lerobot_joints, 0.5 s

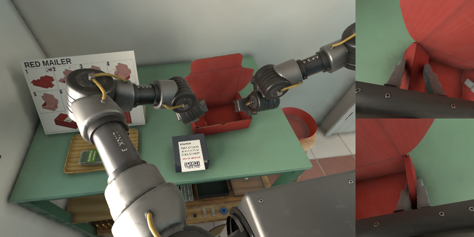R joints 94 9 -118 100 -63 -37 0, 600 -84 30, 60 0 -80, 0 -100 0, 9. L joints 94 27 -115 111 -46 -41 -11, 599 127 60, 62 -20 -76, 0 -97 26, 37. Torso joints 682. Base. Camera 58 261 706, 62 -8 -78, -18 -98 -4
{"right_j1.pos": 94.2, "right_j2.pos": 8.7, "right_j3.pos": -117.8, "right_j4.pos": 100.2, "right_j5.pos": -62.8, "right_j6.pos": -37.2, "right_j7.pos": 0.3, "right_grip.pos": 8, "left_j1.pos": 94.1, "left_j2.pos": 27.0, "left_j3.pos": -114.5, "left_j4.pos": 111.2, "left_j5.pos": -46.0, "left_j6.pos": -40.6, "left_j7.pos": -10.9, "left_grip.pos": 34, "t1.pos": 682.3, "forward.pos": 0.0, "left.pos": 0.0, "turn_left.pos": 0.0}

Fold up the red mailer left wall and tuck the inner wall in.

{"right_j1.pos": 93.8, "right_j2.pos": 8.3, "right_j3.pos": -118.1, "right_j4.pos": 100.1, "right_j5.pos": -62.5, "right_j6.pos": -38.6, "right_j7.pos": 0.6, "right_grip.pos": 7, "left_j1.pos": 94.7, "left_j2.pos": 20.9, "left_j3.pos": -116.8, "left_j4.pos": 108.0, "left_j5.pos": -55.9, "left_j6.pos": -40.8, "left_j7.pos": -6.0, "left_grip.pos": 17, "t1.pos": 681.7, "forward.pos": 0.0, "left.pos": 0.0, "turn_left.pos": 0.0}
